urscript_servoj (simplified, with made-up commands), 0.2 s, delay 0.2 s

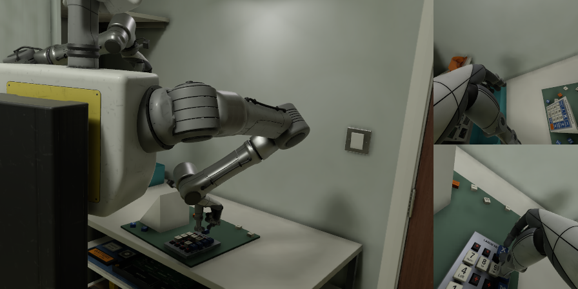R joints 77 39 -117 121 32 -84 148, 540 -126 60, 0 0 -100, 88 -48 0, 5, tips 17 36 122, 19 66 124, 7 48 70, -11 46 62. L joints 80 60 -46 128 72 -102 79, 590 160 493, 0 0 -100, -100 0 0, 104, tips 9 10 133, 25 -112 135, 6 -113 135, -11 -113 131. Torso joints 828. Base. Camera -667 -537 621, 93 30 -20, 32 -94 7
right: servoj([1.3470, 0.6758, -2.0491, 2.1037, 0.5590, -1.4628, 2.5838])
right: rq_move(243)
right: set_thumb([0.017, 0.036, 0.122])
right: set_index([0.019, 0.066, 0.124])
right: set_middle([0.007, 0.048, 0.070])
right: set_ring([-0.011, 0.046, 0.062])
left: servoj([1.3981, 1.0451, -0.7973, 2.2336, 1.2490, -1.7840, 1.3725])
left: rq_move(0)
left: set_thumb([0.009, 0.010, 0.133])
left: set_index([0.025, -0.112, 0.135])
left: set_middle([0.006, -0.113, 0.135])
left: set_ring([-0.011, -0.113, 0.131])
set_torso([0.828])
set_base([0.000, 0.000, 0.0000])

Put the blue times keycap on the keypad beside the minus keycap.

right: servoj([1.3394, 0.6697, -2.0570, 2.1069, 0.5496, -1.4712, 2.5987])
right: rq_move(255)
right: set_thumb([0.017, 0.041, 0.120])
right: set_index([0.019, 0.061, 0.122])
